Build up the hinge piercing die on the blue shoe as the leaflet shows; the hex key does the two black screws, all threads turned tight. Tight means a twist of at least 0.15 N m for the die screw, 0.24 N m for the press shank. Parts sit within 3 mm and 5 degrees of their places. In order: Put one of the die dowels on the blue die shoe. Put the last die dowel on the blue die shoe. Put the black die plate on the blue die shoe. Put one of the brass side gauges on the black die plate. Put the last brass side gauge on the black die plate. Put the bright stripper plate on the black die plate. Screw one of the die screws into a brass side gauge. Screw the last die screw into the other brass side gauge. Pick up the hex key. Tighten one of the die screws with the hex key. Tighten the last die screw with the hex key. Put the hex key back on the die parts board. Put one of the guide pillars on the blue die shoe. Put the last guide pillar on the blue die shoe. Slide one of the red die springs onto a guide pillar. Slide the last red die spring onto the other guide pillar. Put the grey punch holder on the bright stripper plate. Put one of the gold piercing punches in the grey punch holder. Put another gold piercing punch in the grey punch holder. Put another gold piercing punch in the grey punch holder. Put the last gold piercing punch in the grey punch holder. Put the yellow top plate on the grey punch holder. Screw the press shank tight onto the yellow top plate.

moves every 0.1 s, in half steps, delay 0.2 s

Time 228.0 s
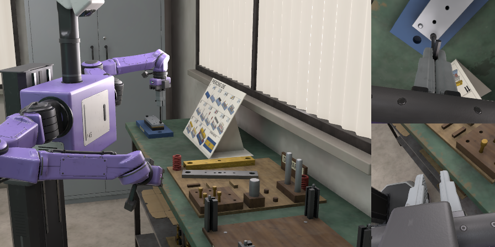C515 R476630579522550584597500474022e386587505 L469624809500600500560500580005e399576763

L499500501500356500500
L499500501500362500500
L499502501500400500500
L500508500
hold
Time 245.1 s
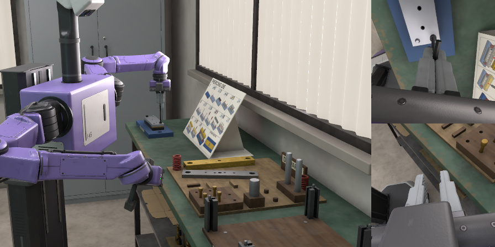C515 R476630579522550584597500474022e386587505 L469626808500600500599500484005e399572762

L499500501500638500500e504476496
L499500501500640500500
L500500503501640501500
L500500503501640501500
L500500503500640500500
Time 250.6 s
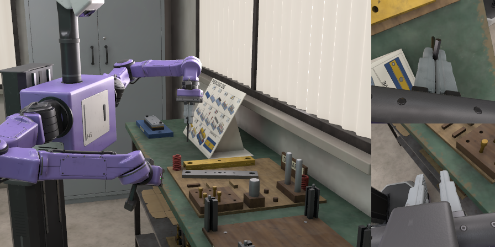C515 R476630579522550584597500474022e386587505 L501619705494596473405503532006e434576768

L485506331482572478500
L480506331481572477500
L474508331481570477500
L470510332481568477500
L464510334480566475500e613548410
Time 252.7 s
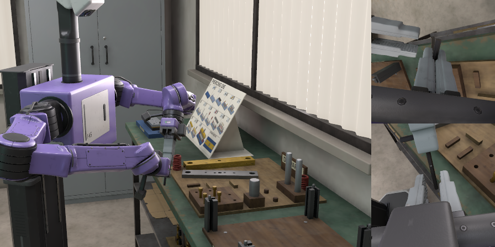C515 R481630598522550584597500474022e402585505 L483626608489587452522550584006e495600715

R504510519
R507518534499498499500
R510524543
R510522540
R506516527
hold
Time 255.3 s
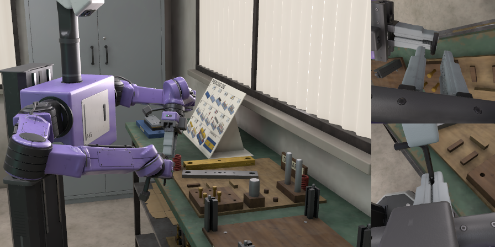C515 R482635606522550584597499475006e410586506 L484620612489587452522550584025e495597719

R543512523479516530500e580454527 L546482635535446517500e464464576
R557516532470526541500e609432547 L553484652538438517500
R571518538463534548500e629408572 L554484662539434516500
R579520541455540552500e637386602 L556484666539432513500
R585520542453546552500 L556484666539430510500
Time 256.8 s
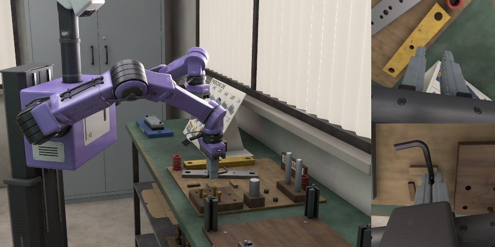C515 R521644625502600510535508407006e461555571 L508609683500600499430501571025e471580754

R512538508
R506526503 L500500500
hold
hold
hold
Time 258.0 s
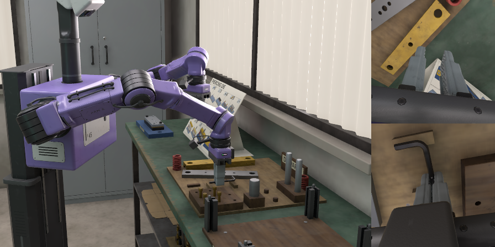C515 R526652628500600500525500403006e464563582 L508609683501600500429501570025e470580754

R500510500
R500508500500500500500
hold
R499500499
hold
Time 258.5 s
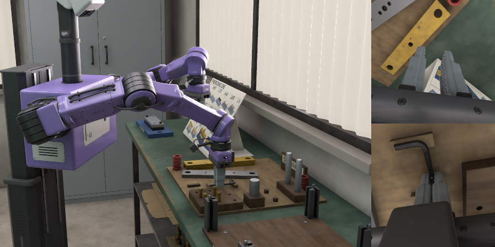C515 R526654628499600499526500403006e464564583 L508609683501600500429501570025e470580754

hold
hold
hold
R500500500
R500500500500500500516 L501500499500498500509
L513502496500488500500
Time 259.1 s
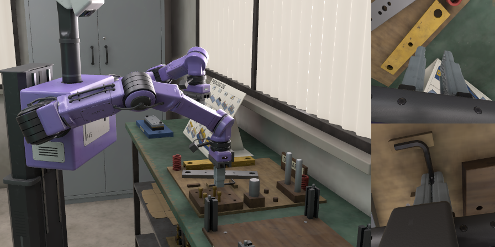C515 R526654627499600500525500403006e464564583 L508609683501600500429501570025e470580754

L526502493499476499500
L543506488499458496500
R500496500 L559506481499442496500
R500484500 L576510476497424494500
R499470499 L592512470495410494500
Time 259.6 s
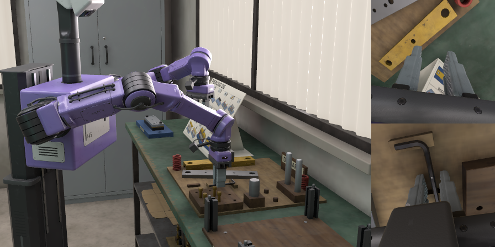C515 R526654628499600500525500403022e464564583 L513610682502600499419502559034e472580752

R496452490 L603514467493398493500e550520451
R491444478 L609514468492392491500
R481444455 L613514466492388491500
R467448432 L612514465490388493500
R454450406 L613514463488388492500
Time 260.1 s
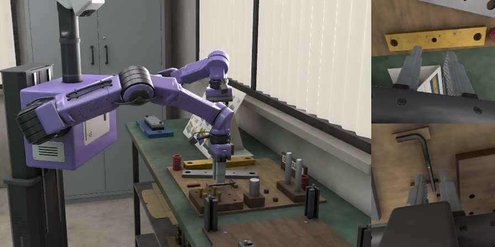C515 R525647626500600500525500403022e463560581 L532612676506600499400506498034e482582744

R447446386e450430399 L613512463486388491500
R440444373 L612512465486390491500
R436442366 L606512467485394492500
R433444363 L596512471486406494500e531518425
R433446360 L582512476486420494500e527516432
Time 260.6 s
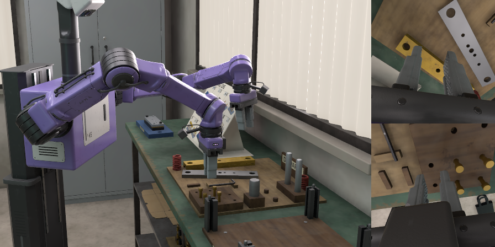C515 R516636606500600500525500403022e455546565 L555615669512599497431506428034e491585729

R433448360 L564508481490438495500e516514444
R433448360 L547504486493454495500
R432450361e398484404 L532502490496468496500
R432452361e393496408 L520502492497478497500
R433452360 L513500496497488497500
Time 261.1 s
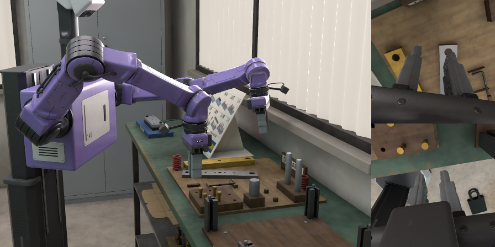C515 R503625578500600500525500403022e437536544 L569617665515599497473501404034e496588716

R433452360 L506500497
R436452363
R439456372e399524441
R445462387
R453468405
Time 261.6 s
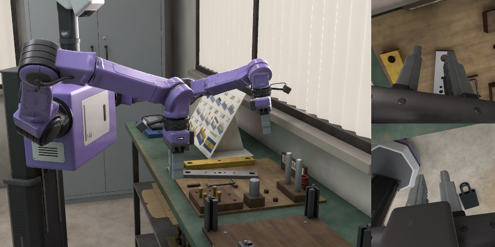C515 R490615550500600500525500403022e415537527 L571617664517599497481500402034e497588713

R465476426499500501500
R477482448
R486490470
R494496484
hold
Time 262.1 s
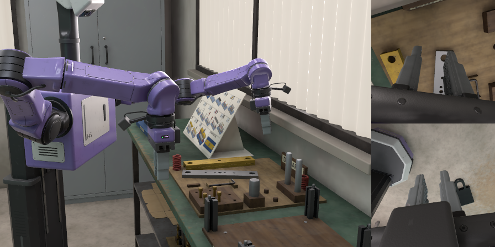C515 R482609534500600500526500403022e400541519 L571617664517598497480500402034e497588713

hold
hold
hold
B500500494
B500500480
R499500499 L500500497 B500500460
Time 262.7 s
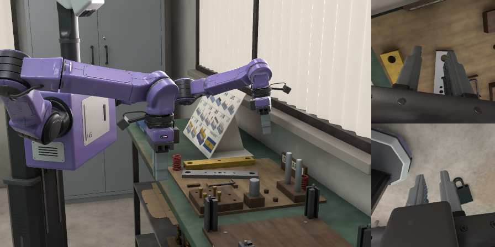C515 R481609533500600500525500403022e400542519 L571617664517598497480500402034e497588713

B500500445
R496500496 L499498493 B500500439
L499498496 B500500443
B500500455
L501500504 B500500474
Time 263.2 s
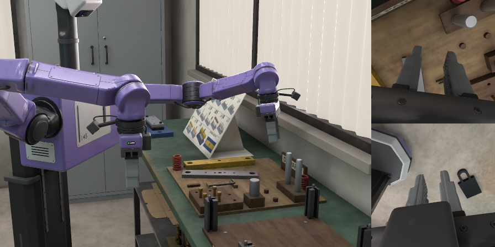C515 R463609519500600500510500400022e382542520 L572617635516598494465500406034e506588698

hold
R503500503 L501500507
hold
R501500501 L500500503
hold
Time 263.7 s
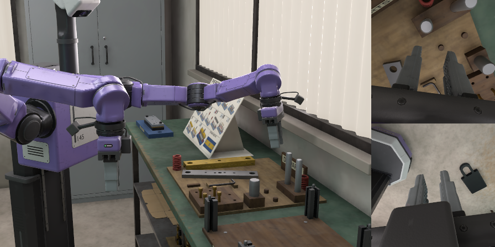C515 R455609516500600500503500400022e372542521 L572617624516598493459500409034e511588688

hold
L516500499
L531502498
L545502496
L551504496
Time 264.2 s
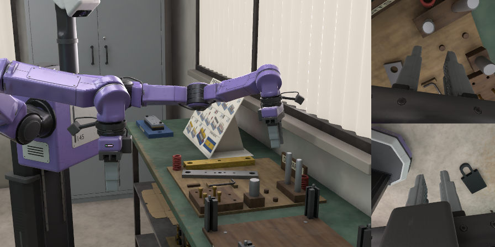C515 R455609516500600500503500400022e372542521 L573617624516598493459500409034e511588688

L545510496
L531514498
L517514498
hold
hold
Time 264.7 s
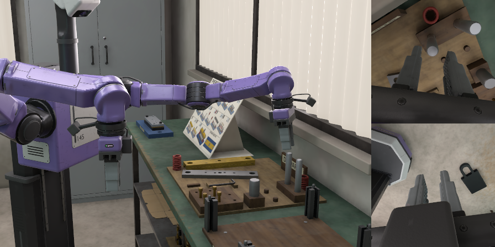C515 R455609516500600500503500400022e372541521 L581619623515599493459500409034e510585680

hold
hold
L501514501500498500500
L503528500
L503542500
L503548500
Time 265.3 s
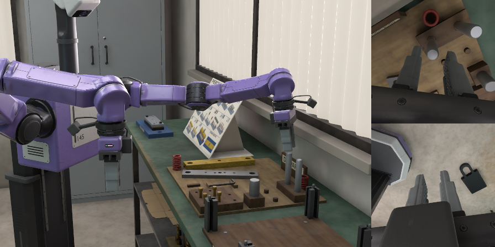C515 R455609516500600500503500400022e372541521 L582620623516598493459500409034e510586679

L500542500
L499534501
L500520500
hold
L500504500
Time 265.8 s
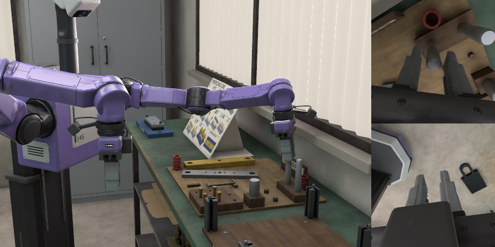C515 R455609516500600500503500400022e372542521 L582628623516598493460500408034e510590680

hold
L500500500500500500467
hold
hold
hold
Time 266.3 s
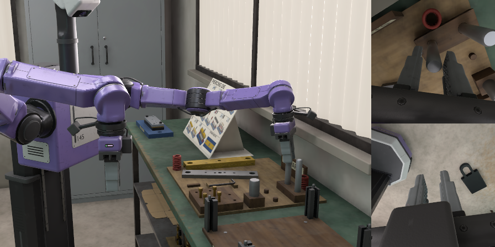C515 R455609516500600500503500400022e372542521 L582629623516599493460500408019e510591680

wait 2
L500484500
L500470500
L500454500
L497444500
L494432505
L490422512
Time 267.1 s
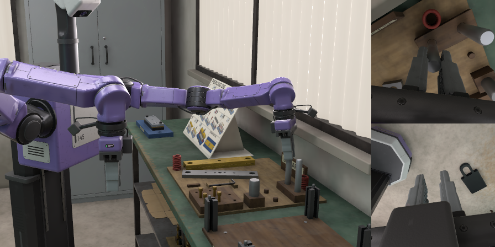C515 R455609516500600500503500400022e372542521 L582626623515599493460500409019e510589679

L479426530500494500500
L465438551500488500500
L446456580499480501500e500510609
L431468605500476503500e493520631
L416476624498472504500
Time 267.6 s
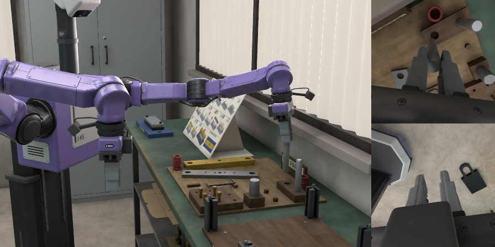C515 R455609516500600500503500400022e372541521 L580613627516598494462500408019e511583684

L410478635500470506500
L405478639500468506500
L404478641501468504500
L404478643501468504500
L405478645501468504500
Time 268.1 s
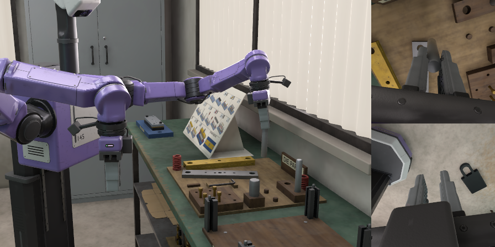C515 R455609516500600500503500400022e372541521 L564607650516599495480499402019e506586712

L409478646501466504500
L413478648501466504500
L418476650501466504500
L420476653501466504500
L425476654501466501500
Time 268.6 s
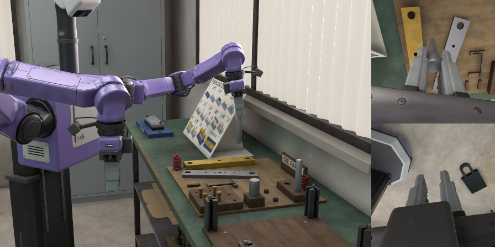C515 R455609516500600500503500400022e372541521 L546603679515599499502499400019e490584738

L429476653501466501500
L438478642501468501500
L445480629501472501500
L453484614501474501500
L459484609501476501500e411488522
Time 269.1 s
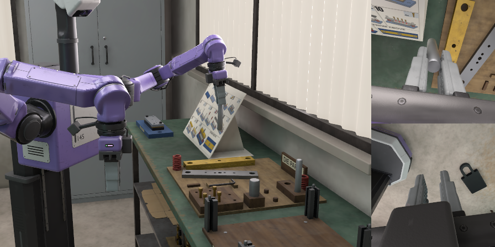C515 R455609516500600500503500400022e372541521 L532599709513599503525499403019e465581755

L459484617501474501500
L458482634503472500500
L456482650503470500500
L455484658501468499500
L458488664501466499500
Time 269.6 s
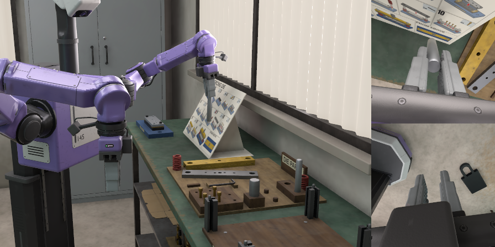C515 R455609516500600500503500400022e372542521 L523596733511599505542500409019e447579759

L462490666501464499500
L466494670503464500500
L469496670504464499500
L475500670504466499500
L478502670504466499500
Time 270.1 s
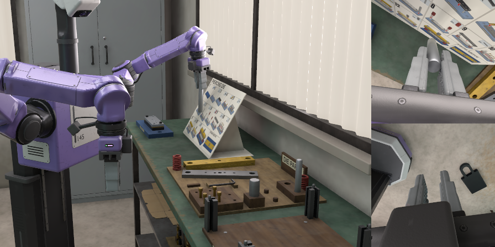C515 R455609516500600500503500400022e372542521 L515594765510599508562500421019e434576759

L482504672503466497500
L483506671503466497500
L485506666504466496500
L485508658506468497500
L487518637506470497500
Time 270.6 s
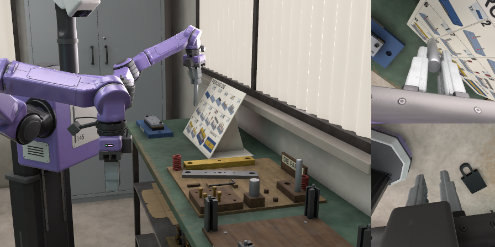C515 R455609516500600500503500400022e372542521 L511595799509599511578500438019e437574759

L490534610504476499500
L493556575503484500500
L495570548
L498568524
L500558508
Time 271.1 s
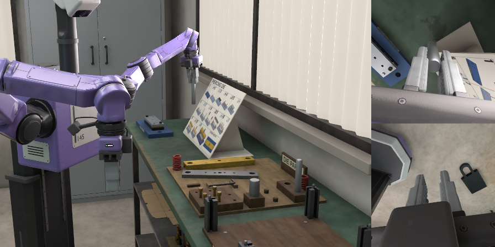C515 R455609516500600500503500400022e372542521 L508600826508599515589499454019e451573758

L500536500
hold
hold
hold
hold
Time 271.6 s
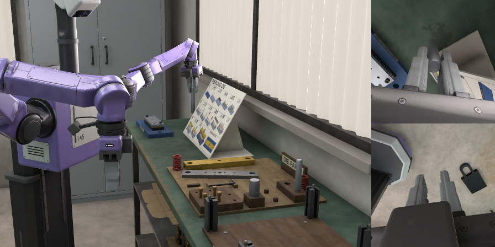C515 R455609516500600500503500400022e372542521 L508611829508599515589500455019e451579759

hold
hold
L499496499
hold
L499494499
hold
L499496499
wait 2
B500500504
B500500518
B500500537
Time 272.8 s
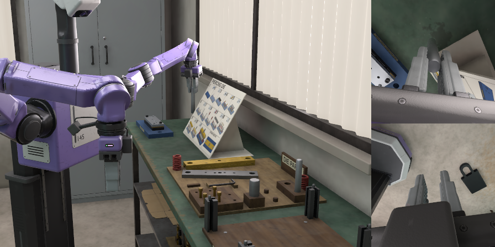C515 R455609516500600500503500400022e372542521 L508611829508599515589500455019e451579759

R501500501 L494498503 B500500554
B500500563
L494498503 B500500565
B500500560
B500500548
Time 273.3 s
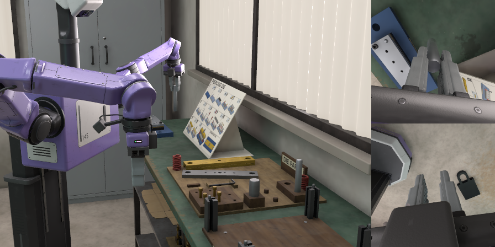C515 R471609526500600500517500401022e389542519 L481611843505599516595500468019e434579765

L502496496 B500500531
L504496496
R499500496 L507496496
hold
hold
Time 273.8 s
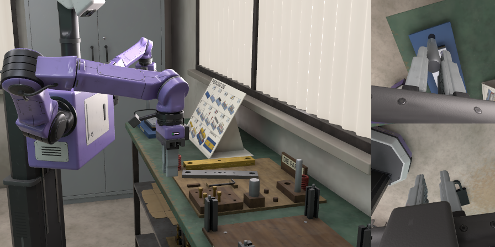C515 R488609538500600499531500405022e407541520 L450611853503599517598500482019e416579770

hold
hold
hold
hold
L499512499
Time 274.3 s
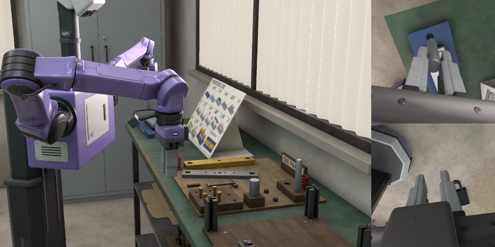C515 R487609538500600500531500405022e406541520 L452611853503599517598500482019e416579770

L497530500
L494548500
L494556500
L496554498
L496544498
L497526497
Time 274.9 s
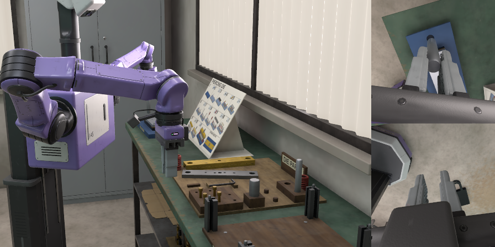C515 R487609538500600500531500405022e406542520 L451618853503598517598500481019e414582770

hold
hold
hold
hold
L500502500
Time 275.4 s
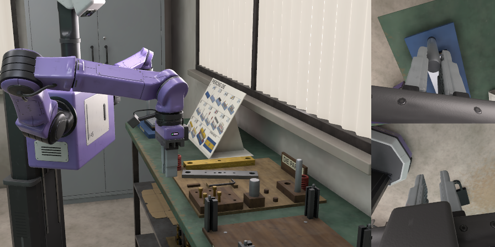C515 R487609538500600500531500405022e406542520 L451624853503599517598500482019e413585770

L500506500
L500510500
L500512500
L499512499
L500510497
L500510497
